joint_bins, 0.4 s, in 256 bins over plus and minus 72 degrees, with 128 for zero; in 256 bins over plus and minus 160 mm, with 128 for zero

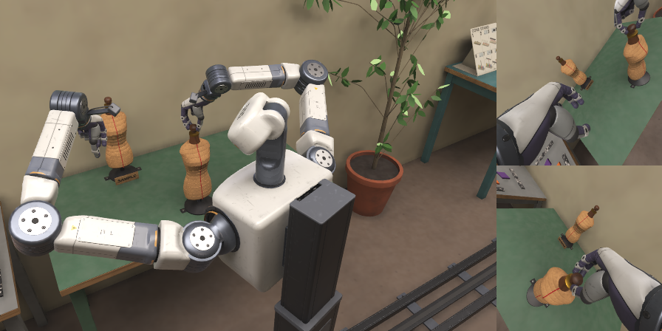R joints 124 46 -99 113 87 -75 58, 521 -138 1142, -1 0 -100, 98 19 -1, 20, tips 15 30 124, 25 64 125, 7 64 125, -10 40 62, -21 39 56. L joints 118 53 -87 97 106 -76 8, 539 200 1203, 0 0 -100, -77 64 0, 41, tips 15 -19 124, 24 -75 126, 7 -75 125, -10 -41 66, -21 -39 60. Torso joints 662. Base. Camera -481 627 1889, 56 -58 -59, -71 -70 1

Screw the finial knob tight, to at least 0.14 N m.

135 102 117 116 133 89 208 13 128 128 128 128 128 128 127 129 128 128 128 126 128 128 127 128 128 128 128 128 128 128 110 128 128 128 128 128 128 128 128 128 128 128 128 128 128 128 129 128 128 128
